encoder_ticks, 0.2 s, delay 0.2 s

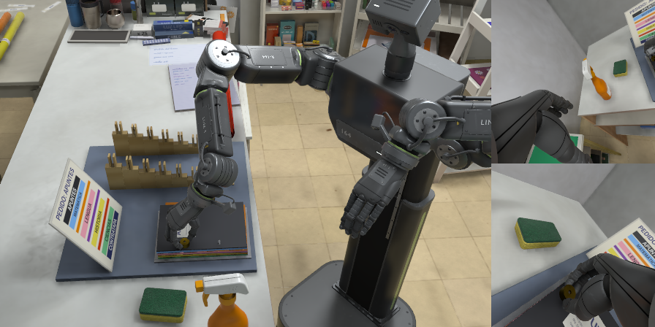R joints 108 24 -122 89 68 -60 90, 620 -117 61, -2 0 -100, 96 -26 -2, 13, tips 10 28 103, 20 54 105, 5 53 104, -8 34 50, -18 33 45. L joints -10 130 38 121 106 -63 55, 443 222 306, 0 0 -100, -100 0 0, 81, tips 13 10 103, 18 -89 104, 3 -90 105, -11 -90 102, -24 -88 86. Torso joints 804. Base. Camera 1038 564 990, -50 -56 -66, -75 66 1
3276,2325,655,3063,2822,1361,3074,13,10,28,103,20,54,105,5,53,104,-8,34,50,-18,33,45,1935,3527,2475,3426,3249,1328,2674,81,13,10,103,18,-89,104,3,-90,105,-11,-90,102,-24,-88,86,804,0,0,2048

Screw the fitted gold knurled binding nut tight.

3271,2098,558,2796,3094,1103,3458,0,18,35,102,19,50,104,5,51,104,-8,35,48,-18,34,43,1930,3530,2475,3422,3249,1331,2673,81,13,10,103,18,-89,104,3,-90,105,-11,-90,102,-24,-88,86,804,0,0,2048
